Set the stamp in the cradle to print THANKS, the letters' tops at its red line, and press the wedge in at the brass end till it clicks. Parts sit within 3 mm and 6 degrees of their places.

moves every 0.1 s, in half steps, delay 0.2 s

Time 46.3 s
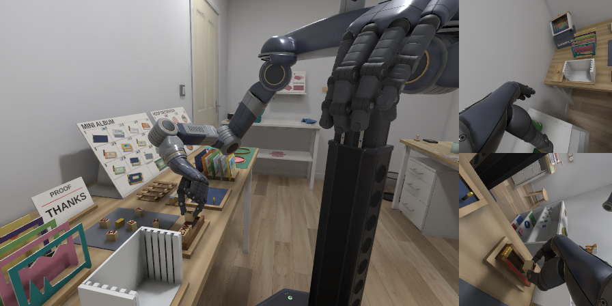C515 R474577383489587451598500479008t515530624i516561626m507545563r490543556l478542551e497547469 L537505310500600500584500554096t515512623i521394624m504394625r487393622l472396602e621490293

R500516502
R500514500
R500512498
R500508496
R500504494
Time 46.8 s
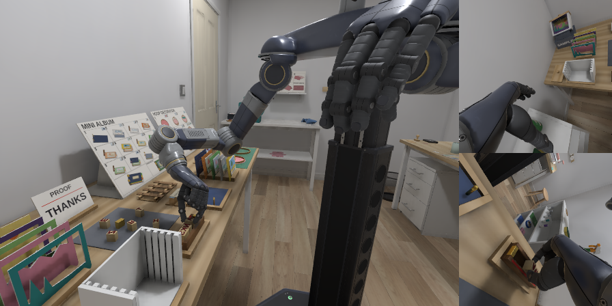C515 R474582382489587451598500479008t515530624i516561626m507545563r490543556l478542551e499548468 L537505310500600500584500554096t515512623i521394624m504394625r487393622l472396602e621490293

hold
hold
hold
Rt501508498i501491497
Rt499500500i500499500
Rt500499500i500501500
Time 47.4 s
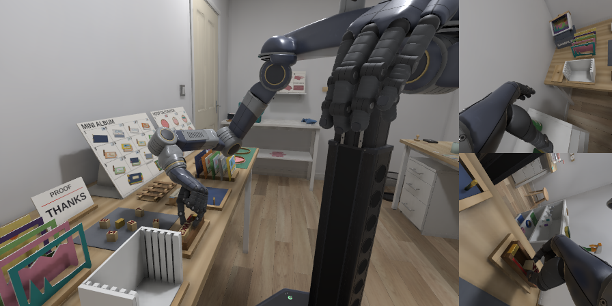C515 R474583381489587451598500479008t515530624i516561626m507545563r490543556l478542551e498548467 L537505310500600500584500554096t515512623i521394624m504394625r487393622l472396602e621490293

Rt500498500i500503500
Rt500497500i500504500
Rt500495500i500507500m500500502r500499502l500499501
Rt500497500i500505500m500498506r501496503l501497503
Rm500498507r500499505l501498505
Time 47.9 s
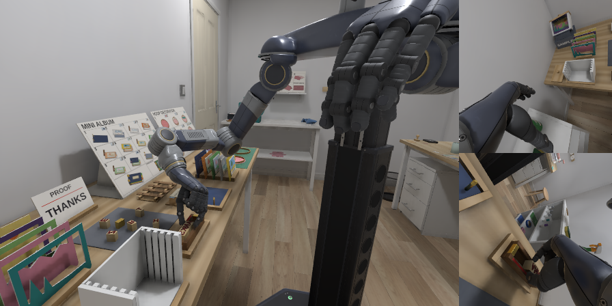C515 R474583381489587451598500479014t515526624i515566626m507545563r490543556l478542551e498548467 L537505310500600500584500554096t515512623i521394624m504394625r487393622l472396602e621490293

Rm499499507r500499504
Rm499500505r500501505l500500502
R500492502m500500502l500500502
R500478502m500500502r500500502
R502468502500508500500r500500502l501500502
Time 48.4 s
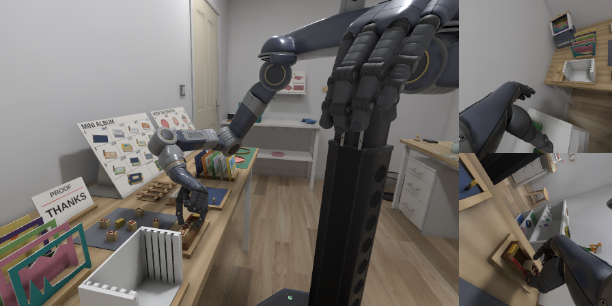C515 R474582381489587451598500479018t515524624i515570626m506543572r490541563l478539556e498548467 L537505310500600500584500554096t515512623i521394624m504394625r487393622l472396602e621490293

R500462502500522500500
R496468504500536500500r500500502l500500502
R489482509502548500500r500499501e539520516
R475492516502556500500l500500501e545520513
R461494522500556500500e545520507
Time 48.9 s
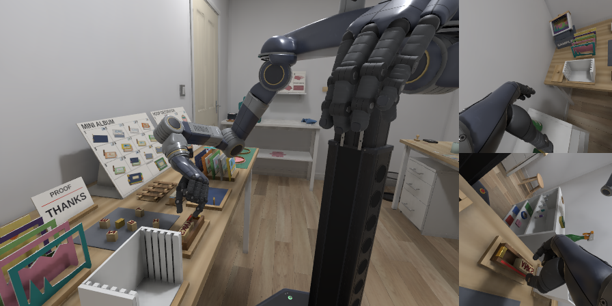C515 R473575382480587455591500459018t515524624i515570626m506543574r490541566l479539559e501549469 L537505310500600500584500554096t515512623i521394624m504394625r487393622l472396602e621490293

R452498527500556498500e540518503
R444504532500556498500
R442512532502556500500
R446518529502558500500
R455518525500552500500
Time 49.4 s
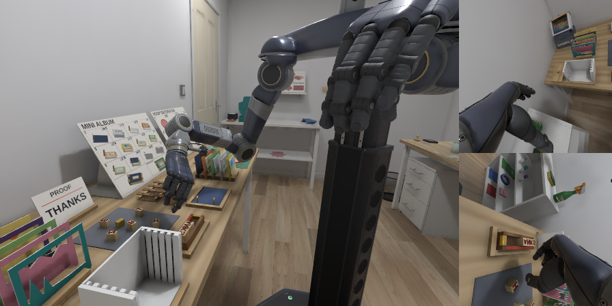C515 R459575389461588473556500417018t515524624i515570626m506543574r490540566l479539559e513555471 L537505310500600500584500554096t515512623i521394624m504394625r487393622l472396602e621490293

R467516518500542500500
R479510511500528502500
hold
hold
R502500502
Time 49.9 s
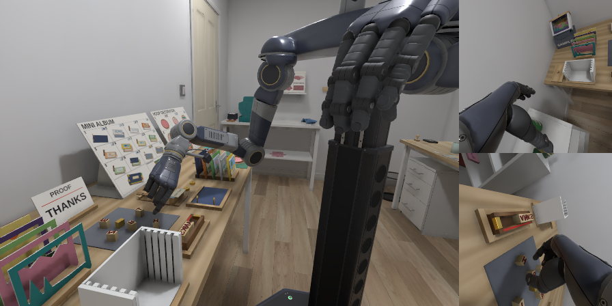C515 R449579394454588490522500402018t515524624i515570626m506543574r490540566l479539559e521558468 L537505310500600500584500554096t515512623i521394624m504394625r487393622l472396602e621490293

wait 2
R503518486500502500500
R506534474500504498500
R507534480
R502528494
R502520500
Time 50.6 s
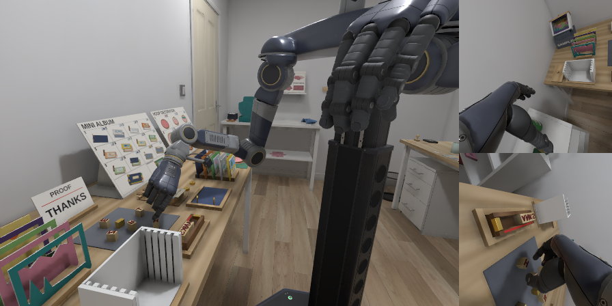C515 R449583391454588491519500402018t515524624i515570626m506543574r490540566l479539559e522558466 L537505310500600500584500554096t515512623i521394624m504394625r487393622l472396602e621490293

R502510502
hold
R500500502
hold
hold
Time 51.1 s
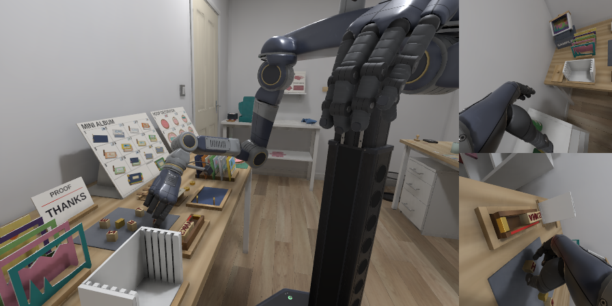C515 R449588390454588491519500402018t515524624i515570626m506543574r490540566l479539559e524559465 L537505310500600500584500554096t515512623i521394624m504394625r487393622l472396602e621490293

Rt500504500i500495500
Rt500505500i500494500
Ri500494499
Rt500504500i500493499
Rt500504500i500495500
Rt500502500i500499500
Rt501508497i501493497m500500499r500500498l500500499
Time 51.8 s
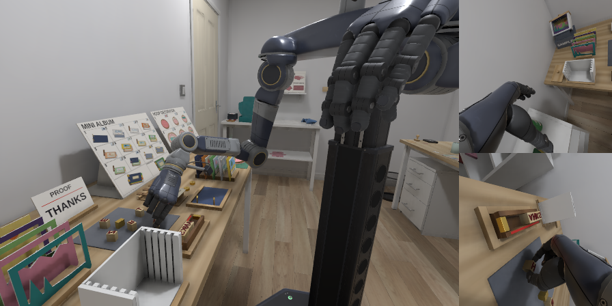C515 R449588390454588491519500402010t515528624i516564625m506543574r490540566l479539559e524559465 L537505310500600500584500554096t515512623i521394624m504394625r487393622l472396602e621490293

Rt501514496i502486495m500500497r500500497l501500497
R502498502t501516495i502484495r500500497
R502488502t501516495m500500497r500500497l501501497
R502474502500498500500t502517495m500500497r500500497
R502458504500484500500m500500497r500500497l500500498
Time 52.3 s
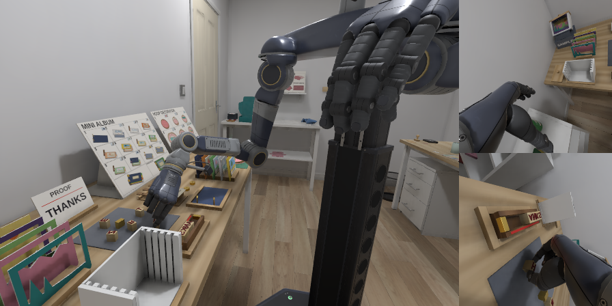C515 R449588390454588491519500402007t515530624i515562625m506543571r490540563l479539557e524559465 L537505310500600500584500554096t515512623i521394624m504394625r487393622l472396602e621490293

R504450504500470500500i503484494m500500497r500500497l500500498e446478529
R510462503500458500500
R522480503500448500500m500500497r500501497l500501498
R536484500500444500500
R548480497500442498500m500500497l500501498
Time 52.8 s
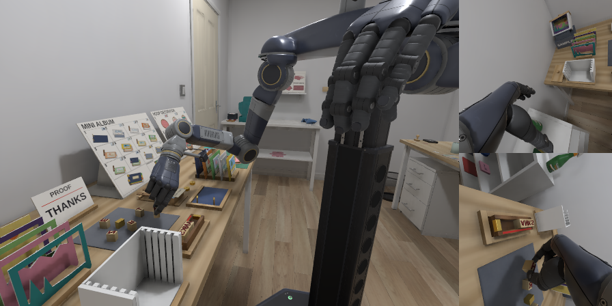C515 R451578390457588482539500408007t515530624i516562625m506544567r490540559l479540554e514555470 L537505310500600500584500554096t515512623i521394624m504394625r487393622l472396602e621490293

R558482494500442498500m500501498r499501499
R560488492500442500500
R558494492500444500500
R552496495500446498500m500501499r500502499l500501500
R542498495500452498500e462478494
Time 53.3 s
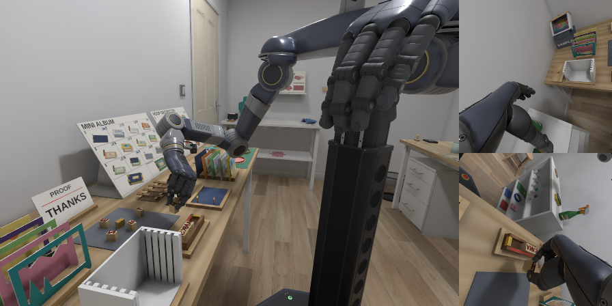C515 R465573388473588462582500443008t515530624i516562625m506544563r490541557l478541551e504550472 L537505310500600500584500554096t515512623i521394624m504394625r487393622l472396602e621490293

R530502496500464498500
R516512499500480500500
R506520502
R502514502
hold
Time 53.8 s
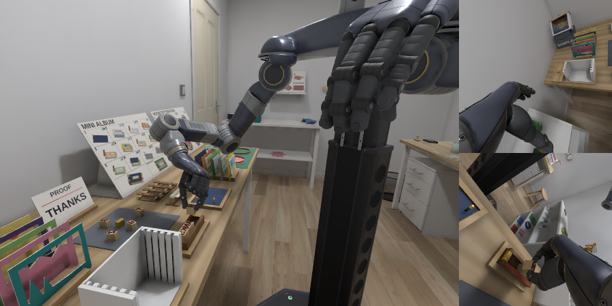C515 R475574386489588454597500478008t515530624i516562625m506545563r490543556l478542551e497546471 L537505310500600500584500554096t515512623i521394624m504394625r487393622l472396602e621490293

hold
R500500502
R500502502
R502510500
R502518500500502500500
R502518500
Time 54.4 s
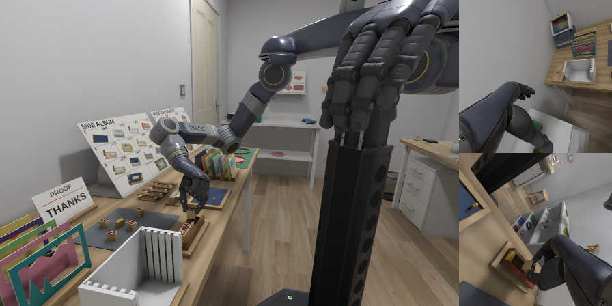C515 R475576386490588454597500478008t515530624i516562625m506545563r490543556l478542551e498547470 L537505310500600500584500554096t515512623i521394624m504394625r487393622l472396602e621490293

R502516500
R500516500
R500512500
R500508496
R500504494
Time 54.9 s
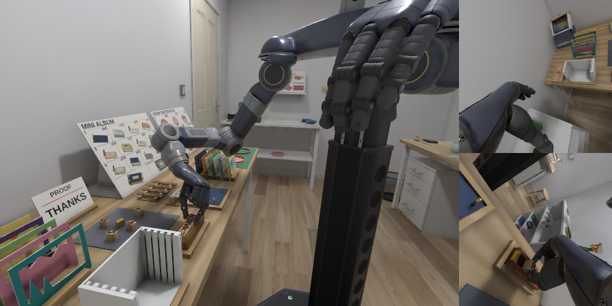C515 R475581386489588454597500477008t515530624i516562625m506545563r490543556l478542551e500548470 L537505310500600500584500554096t515512623i521394624m504394625r487393622l472396602e621490293

hold
R500498500500500500500
hold
hold
Rt501512496i501488496
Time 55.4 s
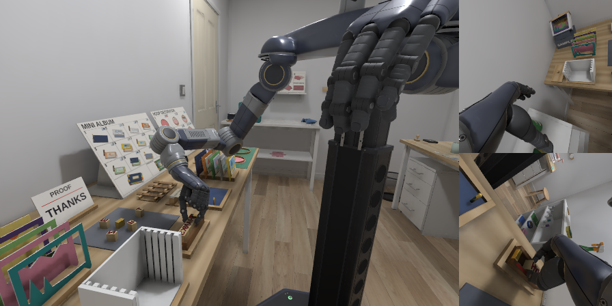C515 R475583385489588455597500477008t515530624i516562625m506545563r490543556l478542551e499548469 L537505310500600500584500554096t515512623i521394624m504394625r487393622l472396602e621490293

Rt500504499i500496499
Rt500499500i500501500
Rt500498500i500502500
Rt500497500i500503500
Rt500496500i500504500
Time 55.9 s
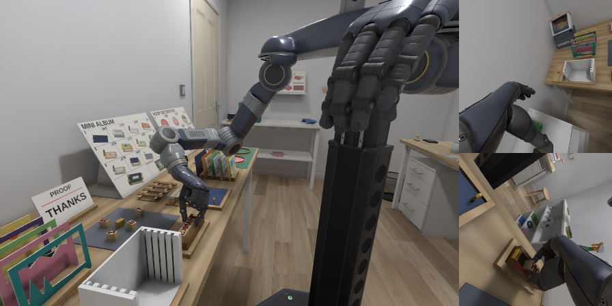C515 R475583385489588455597500477010t515529624i515563625m506545563r490543556l478542551e499548469 L537505310500600500584500554096t515512623i521394624m504394625r487393622l472396602e621490293

Rt500496500i500505500m500499505r500498504l501498503
Rm500499506r500499503l500499503
Rm500500506r500498506l500498505
Rm500500506r500500504l500499503
R502498502m500500502r500500504
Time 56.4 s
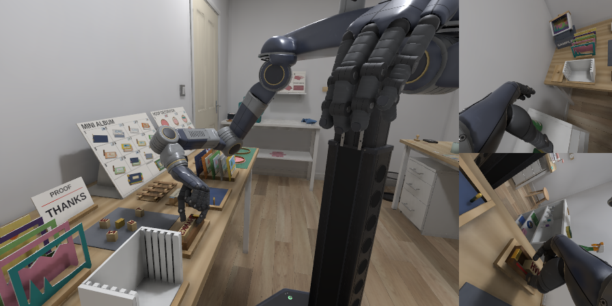C515 R475583385489588455597500477017t515524624i515569625m506544567r490542559l478541553e499548469 L537505310500600500584500554096t515512623i521394624m504394625r487393622l472396602e621490293

R502486502m500500502r500500502l501500502
R502472502500502500500m500500502r500500502
R500464500504514498500m500499503r500500502
R500462500508528497500m500500502l500500502
R498474502512540495500m500500501r500499501
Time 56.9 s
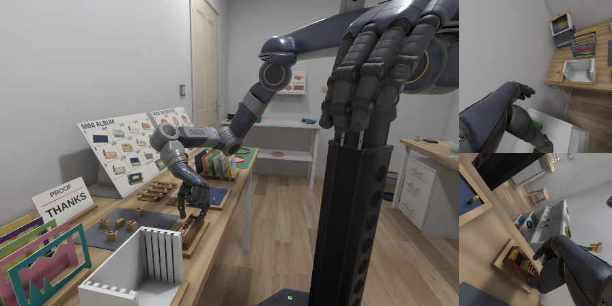C515 R475580385489588455597500476018t515524624i515570625m507544572r490541564l479539558e499548469 L537505310500600500584500554096t515512623i521394624m504394625r487393622l472396602e621490293

R496488502514548493500r500499501e516508507
R490494505513552491500e518508507
R484496507511552491500e518510503
R479496509511552489500
R479494509509552489500
